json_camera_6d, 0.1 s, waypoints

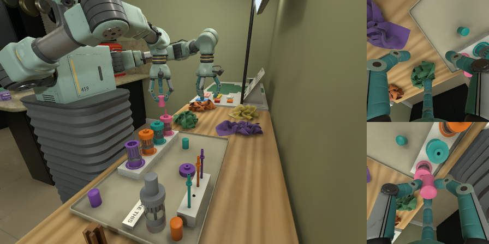R -99 -109 774, 1 92 38, -93 -13 34, 23, tips 0 -19 146, 18 11 146, -17 9 146. L 107 -128 814, 2 92 39, -45 35 -82, 72, tips 0 44 146, 38 -22 146, -38 -22 147. Base. Camera 431, -2 -92 -39
{"right": {"position": [-0.099, -0.109, 0.774], "rotation": [-0.358, 0.363, -0.860, -0.933, -0.127, 0.335], "gripper": 0.023, "thumb": [0.000, -0.019, 0.146], "index": [0.018, 0.011, 0.146], "middle": [-0.017, 0.009, 0.146]}, "left": {"position": [0.107, -0.128, 0.814], "rotation": [0.890, 0.161, -0.426, -0.455, 0.351, -0.818], "gripper": 0.072, "thumb": [0.000, 0.044, 0.146], "index": [0.038, -0.022, 0.146], "middle": [-0.038, -0.022, 0.147]}, "base": [0.000, 0.000, 0.000]}

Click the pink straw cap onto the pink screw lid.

{"right": {"position": [-0.088, -0.134, 0.813], "rotation": [-0.326, 0.373, -0.868, -0.945, -0.112, 0.307], "gripper": 0.009, "thumb": [0.000, 0.002, 0.134], "index": [-0.010, -0.005, 0.127], "middle": [0.011, -0.007, 0.127]}, "left": {"position": [0.107, -0.128, 0.813], "rotation": [0.890, 0.161, -0.425, -0.455, 0.352, -0.818], "gripper": 0.072, "thumb": [0.000, 0.044, 0.146], "index": [0.038, -0.022, 0.146], "middle": [-0.039, -0.022, 0.147]}, "base": [0.000, 0.000, 0.000]}
